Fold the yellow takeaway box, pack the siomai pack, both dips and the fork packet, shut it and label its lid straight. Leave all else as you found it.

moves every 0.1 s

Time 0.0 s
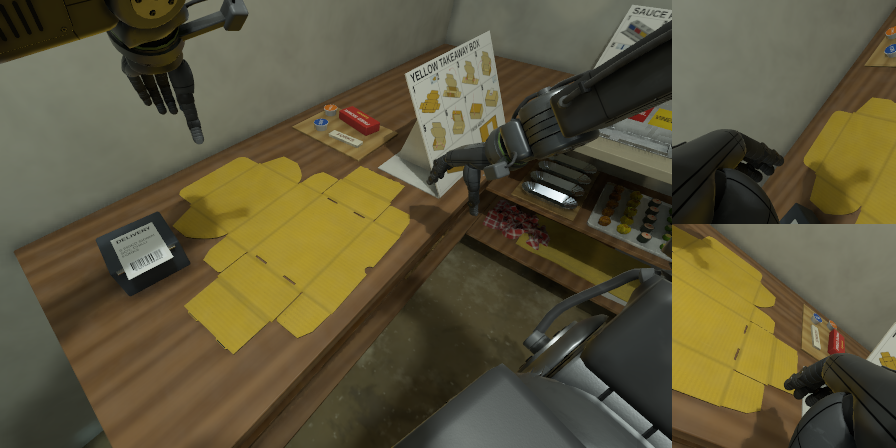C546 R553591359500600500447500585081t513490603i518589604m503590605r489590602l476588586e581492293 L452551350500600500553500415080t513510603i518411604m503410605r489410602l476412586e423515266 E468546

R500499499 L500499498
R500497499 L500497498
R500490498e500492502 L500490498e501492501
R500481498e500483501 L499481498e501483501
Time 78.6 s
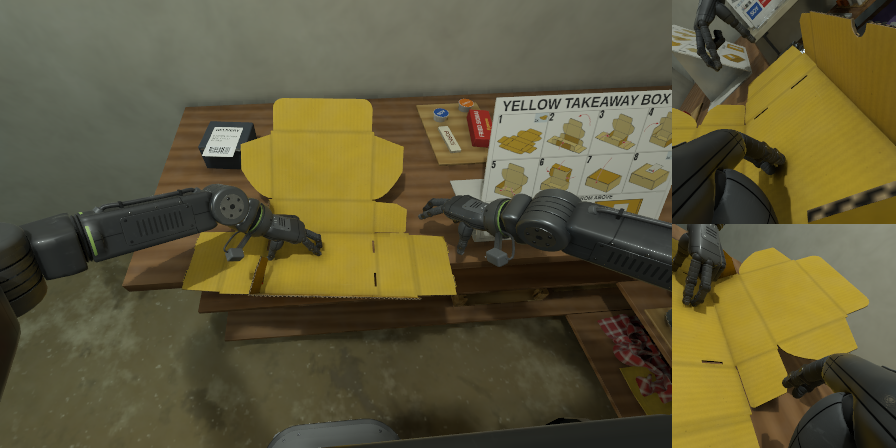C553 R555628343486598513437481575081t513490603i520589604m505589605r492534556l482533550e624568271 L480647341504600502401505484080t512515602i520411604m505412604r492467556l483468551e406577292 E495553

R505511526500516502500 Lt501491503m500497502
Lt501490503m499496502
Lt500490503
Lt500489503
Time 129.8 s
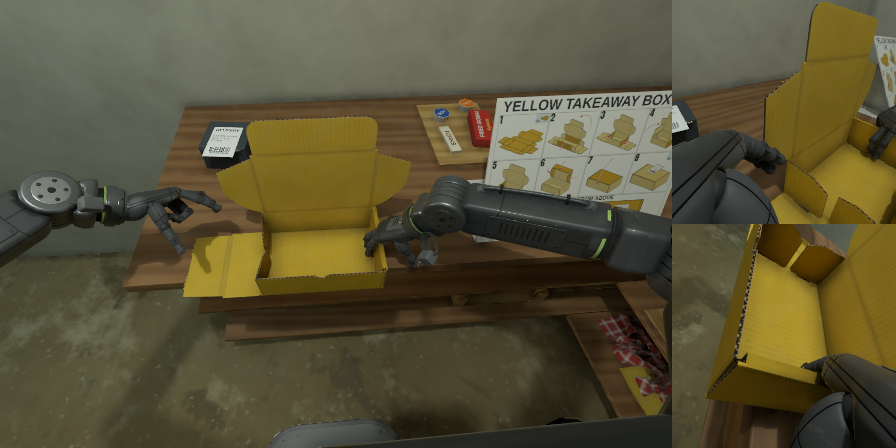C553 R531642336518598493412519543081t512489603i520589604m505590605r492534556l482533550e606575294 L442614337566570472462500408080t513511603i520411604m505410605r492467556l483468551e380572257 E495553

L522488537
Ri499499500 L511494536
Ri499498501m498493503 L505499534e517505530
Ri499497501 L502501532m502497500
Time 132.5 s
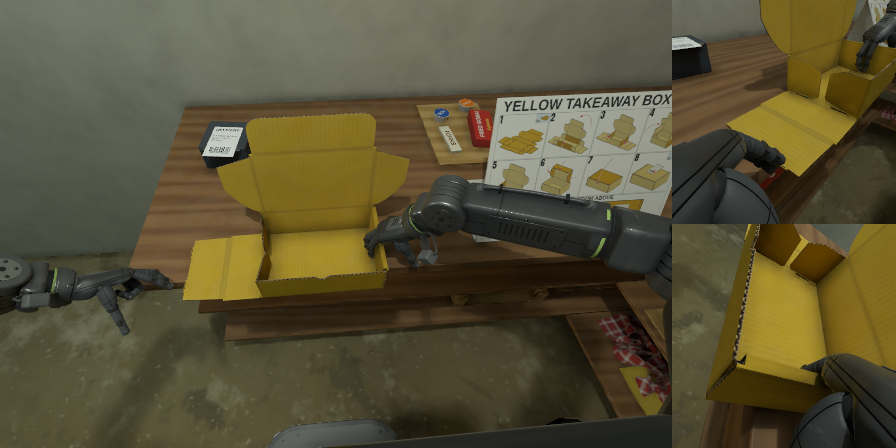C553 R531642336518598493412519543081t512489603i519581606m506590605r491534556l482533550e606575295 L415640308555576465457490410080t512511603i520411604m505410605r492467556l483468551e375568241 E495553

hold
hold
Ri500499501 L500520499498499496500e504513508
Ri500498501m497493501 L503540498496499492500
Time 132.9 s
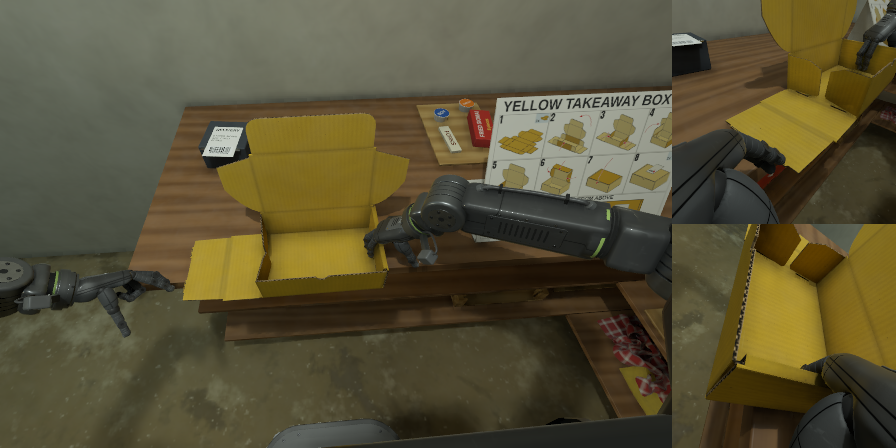C553 R531642336518598493412519543081t512489603i519582606m506590605r491534555l482533550e606575295 L415643308557574465457490410080t512511603i520411604m505410605r492467556l483468551e375568241 E495553

Ri500497501 L515548500496499492500
L528540502497499495500
Rm497495502 L531518502
L526496503
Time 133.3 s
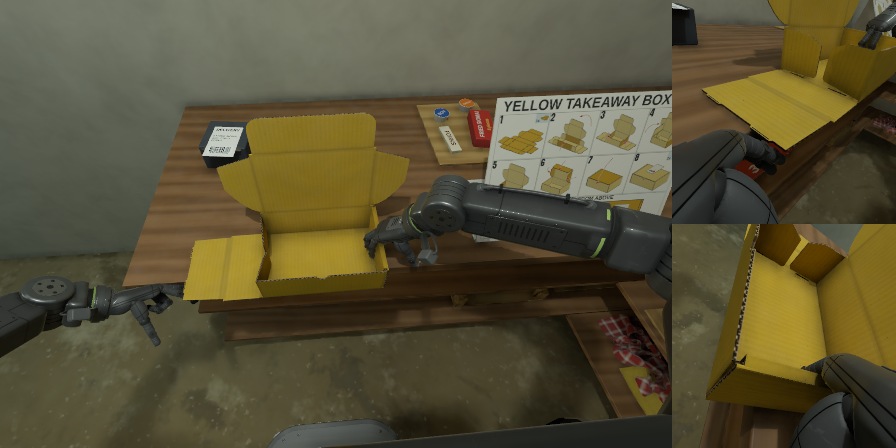C553 R531642336518598493412519543081t512489603i519580606m505589605r491534555l482533550e606575295 L423655308562569463458489410080t512511603i520411604m506412605r492467556l483468551e380580246 E495553

L517476502500500501500m499498500
L510464502501500501500m499497500
L508458504502502503500
Ri499500500 L510457505504503504500m500499500
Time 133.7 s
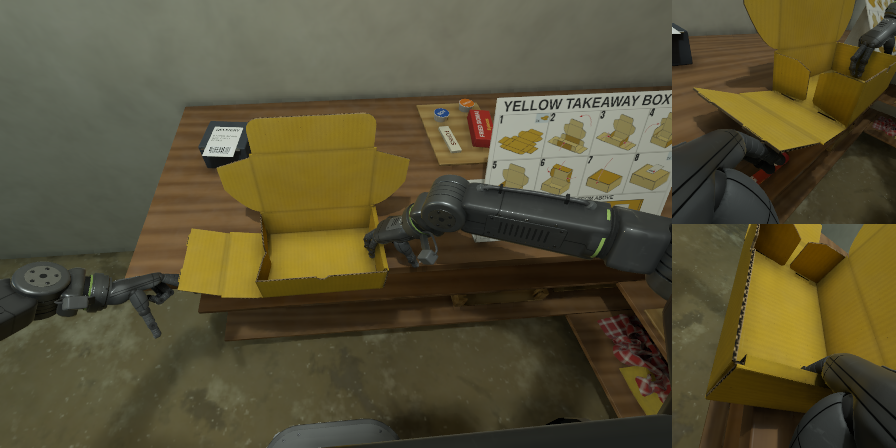C553 R531642336518598493412519543081t512489603i519580606m505590605r491534555l482533550e606575295 L427643309560571463457490410080t512511603i520411604m505409605r492467556l483468551e377573244 E495553

L514456508506505506500m501501500
Ri500501500r500502503 L518457511508506508500
L524460514510506510500i501499500
Ri500501500 L530465516512505511500
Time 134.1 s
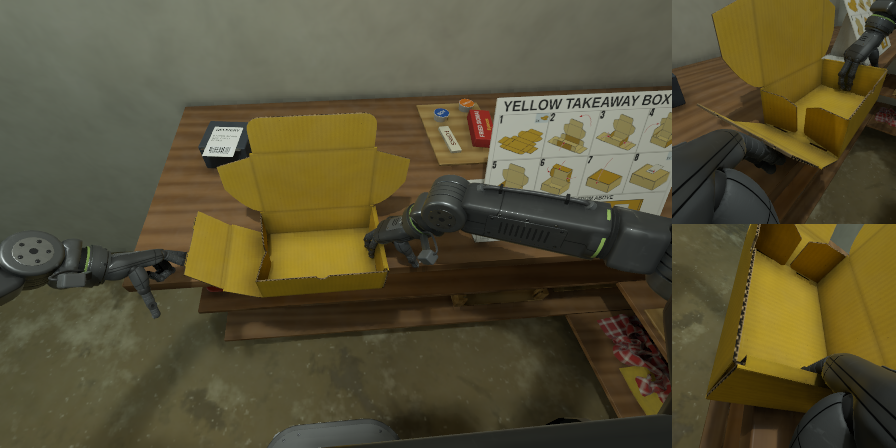C553 R531642336518598493412519543081t512489603i519581606m505590605r492534556l482533550e606575295 L432630312551579466453493412080t512511603i520411604m506410605r492467556l483468551e375567243 E495553

L536470516514504511500
Ri500501499 L539474516514502511500e502498514
L543480514514498510500
Ri500501499 L545486512514494509500i501498499
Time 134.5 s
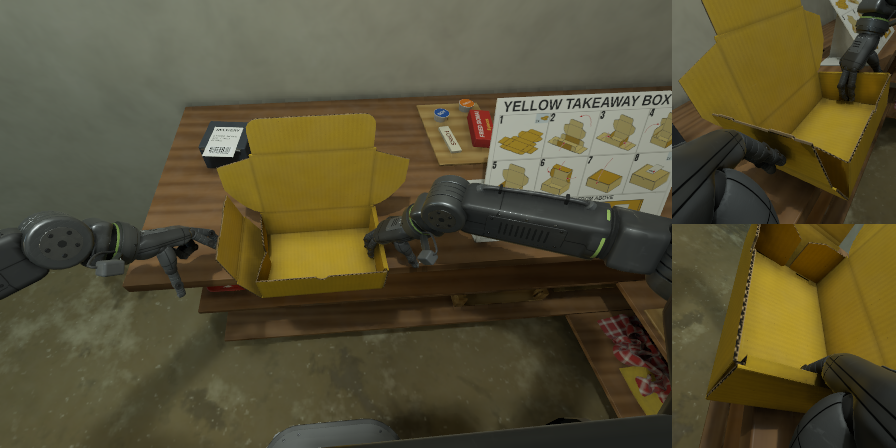C553 R531642336518598493412519543081t512489603i519582606m505590605r492534556l482533550e606575295 L444622318538590479451501413080t512511603i520412605m506410605r492467556l483468551e376566248 E495553

Rm498494502 L548492510513491507500i501497499
Rr499501502 L548497508512489506500
Ri501505499 L548503508512486506500
Ri501506499m499493501r498501502 L547508508514483505500i500497499
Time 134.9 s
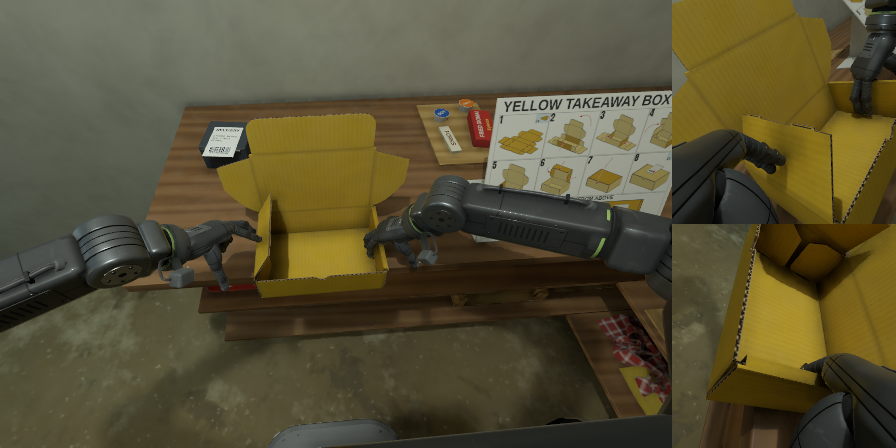C553 R531642336518598493412519543081t512489603i520585605m505590605r492534556l482533550e606575295 L462621322530595499463511408080t512511603i519412605m506410605r492467556l483468551e380573255 E495553

Rr498502502 L545515509514482503500
L541519509513482501500
Ri500501500m498494502 L528516507509487501500
Li501500500
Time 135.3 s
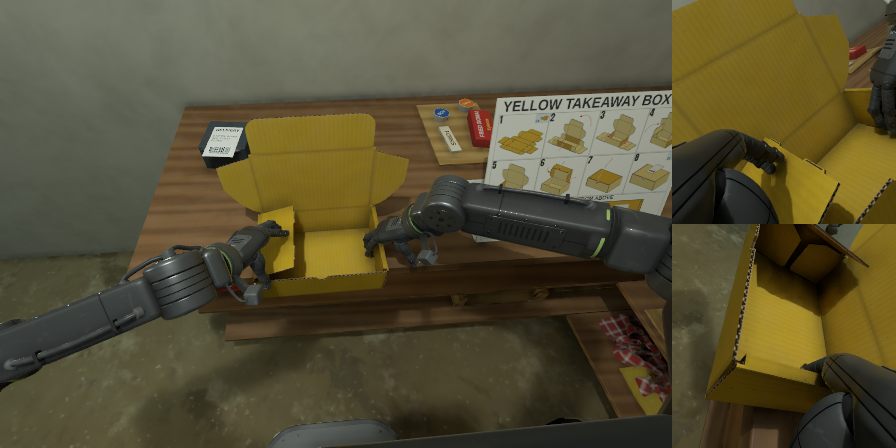C553 R530642336518598493412519543081t512489603i520590604m506589605r491534556l482533550e605575295 L474625326527594519481524405080t512511603i520409604m505411605r492467556l483468551e390591261 E495553

Li500502501
Rm497494502
Rr500502502
L501503501
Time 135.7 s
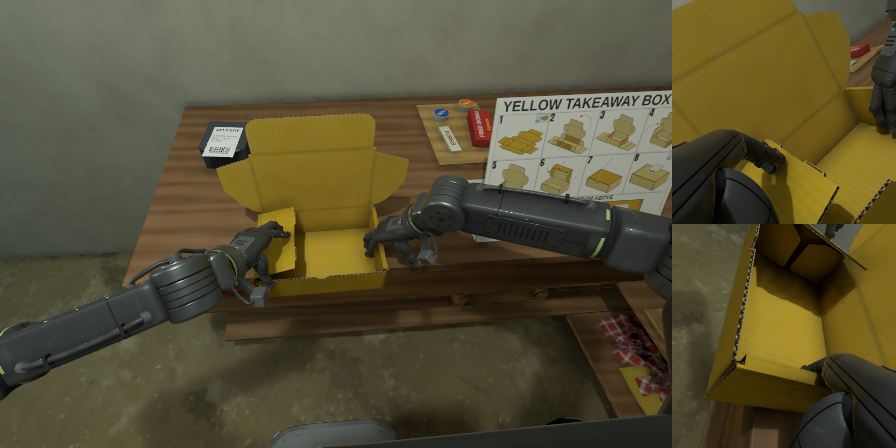C553 R530642336518598493412519543081t512489603i520590604m506590605r491534556l482533550e605575295 L475626326527594519482525405080t512511603i520411604m506410605r492467556l483468551e391593261 E495553

Ri500499500 L503510506498499502500
L505519511496497504500
Rr499501502 L504522512489496507500m499500500
Rm498493502 L499520509483497511500
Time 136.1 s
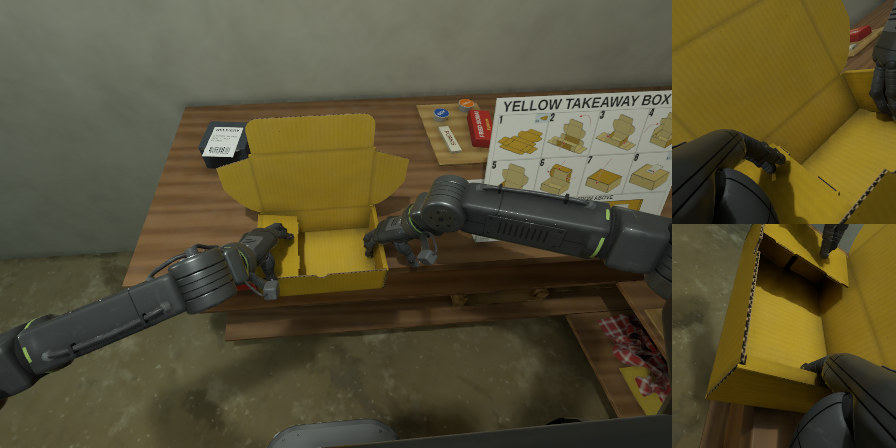C553 R530642336518598493412520543081t512489603i520589604m505590605r492534556l482533550e605575295 L476631329521597513484517403080t513514602i520411604m506410605r492467556l483468551e395595264 E495553

L488513504483498513500t500497501
L478509501487500513500t499494502e497486514
L475506496495508511500t497492503
L476505493501517508500t495492503
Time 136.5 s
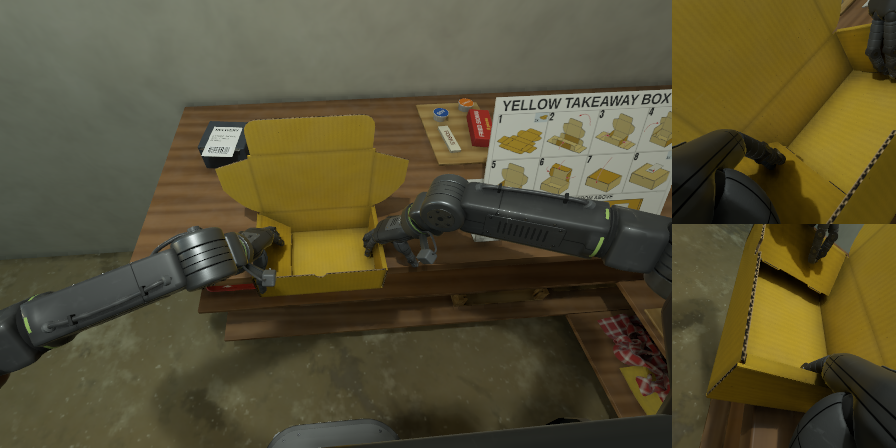C553 R530642336518598493412520542081t512489603i520589604m505590605r492534556l482533550e605575295 L469634328507600500478502402080t516514602i520411604m508406604r492467556l483468551e395591269 E495553

L479504490505524506500t494492502m496505501
Rm498492502 L481504491507527503500t494493502
L484505497507528500500t494494501m495509502
L486506503506528498500t499501500m495510502
